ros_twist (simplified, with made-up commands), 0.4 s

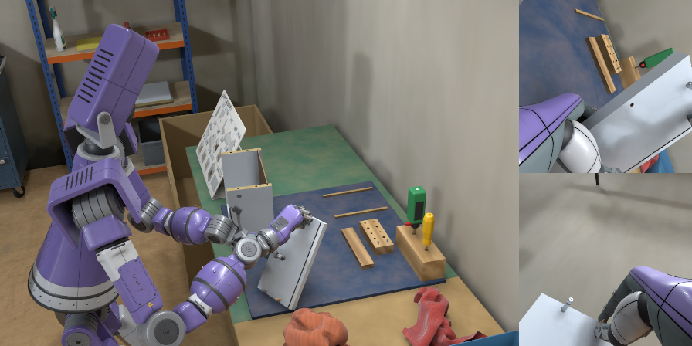R 556 -83 1080, 76 43 -49, 49 13 86, 0, tips 16 39 124, 17 56 125, 7 45 62, -10 43 56. L 497 -79 960, 48 -88 -4, -73 -42 54, 44, tips 15 -18 124, 21 -76 126, 4 -76 125, -13 -77 121. Base. Camera 210 -1397 1999, 14 86 -49, 98 -20 -6

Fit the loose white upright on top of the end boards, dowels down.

right_twist: {linear: {x: 0.000, y: 0.000, z: 0.000}, angular: {x: 0.00, y: 0.00, z: 0.00}}
right_gripper: {position: 0.000}
right_thumb: {thumb_x: 0.000, thumb_y: 0.000, thumb_z: 0.000}
right_index: {index_x: 0.000, index_y: 0.000, index_z: 0.000}
right_middle: {middle_x: 0.000, middle_y: 0.000, middle_z: 0.000}
right_ring: {ring_x: 0.000, ring_y: 0.000, ring_z: 0.000}
left_twist: {linear: {x: 0.000, y: 0.000, z: 0.000}, angular: {x: 0.00, y: 0.00, z: 0.00}}
left_gripper: {position: 0.029}
left_thumb: {thumb_x: 0.000, thumb_y: -0.014, thumb_z: 0.000}
left_index: {index_x: 0.000, index_y: 0.020, index_z: 0.000}
left_middle: {middle_x: 0.000, middle_y: 0.017, middle_z: 0.000}
left_ring: {ring_x: 0.000, ring_y: 0.017, ring_z: 0.000}
cmd_vel: {linear: {x: 0.000, y: 0.000}, angular: {z: 0.000}}
